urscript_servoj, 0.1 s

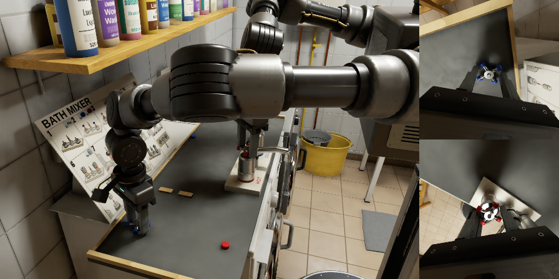R joints 107 -14 -105 96 -69 14 156, 409 87 982, 0 0 -100, 70 -71 0, 47. L joints 97 29 -125 70 -62 16 15, 617 341 884, 0 0 -100, 88 -48 0, 48. Torso joints 755. Base. Camera 275 831 1407, 27 -84 -47, -95 -31 -1
servoj([1.8668, -0.2404, -1.8377, 1.6728, -1.2061, 0.2505, 2.7156]) # right
rq_move(146) # right
servoj([1.6925, 0.5086, -2.1838, 1.2282, -1.0748, 0.2828, 0.2583]) # left
rq_move(144) # left
set_torso([0.755])
set_base([0.000, 0.000, 0.0000])

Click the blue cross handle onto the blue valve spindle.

servoj([1.8858, -0.2340, -1.8199, 1.6803, -1.2169, 0.2678, 2.7187]) # right
servoj([1.6835, 0.5090, -2.1828, 1.2279, -1.0688, 0.2762, 0.2589]) # left
set_base([0.000, 0.000, 0.0001])
